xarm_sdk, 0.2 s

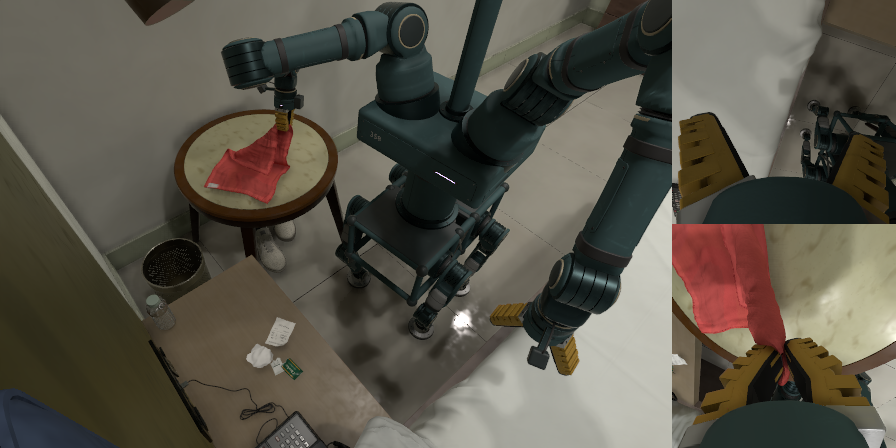R 185 -481 633, 21 10 -97, -87 -43 -23, 2. L 420 429 782, 0 0 -100, 0 -100 0, 87. Camera 878 382 1455, -47 -43 -77, -69 72 2
right.set_servo_cartesian([185.2, -480.9, 633.1, -166.6, -0.1, -63.8])
right.set_gripper_position(16)
left.set_servo_cartesian([419.5, 429.5, 781.5, 180.0, 0.0, 0.0])
left.set_gripper_position(848)

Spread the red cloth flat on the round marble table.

right.set_servo_cartesian([137.8, -503.3, 615.1, -170.3, 0.2, -63.8])
right.set_gripper_position(18)
left.set_servo_cartesian([419.6, 429.6, 781.3, 180.0, 0.0, 0.0])
